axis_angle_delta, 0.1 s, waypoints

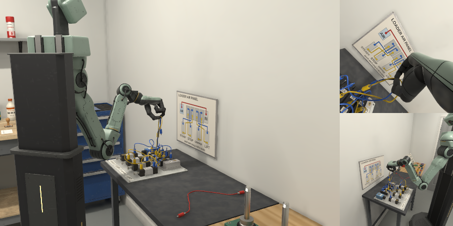R 550 -271 268, -3 -49 -87, 67 -66 35, 0, tips 22 47 129, 25 62 131, 8 54 76, -13 52 68. Base. Camera -1187 -768 651, 95 24 -19, 25 -97 0

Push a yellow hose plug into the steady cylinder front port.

position: 1.0 -1.2 0.0; rotation: -0.62 0.54 0.57 0.8; gripper: 0.0; thumb: 0.2 1.4 -0.8; index: 0.3 -1.5 -1.0; middle: 0.0 -0.1 0.2; ring: 0.0 0.0 0.0
base: 0.0 0.0 0.0
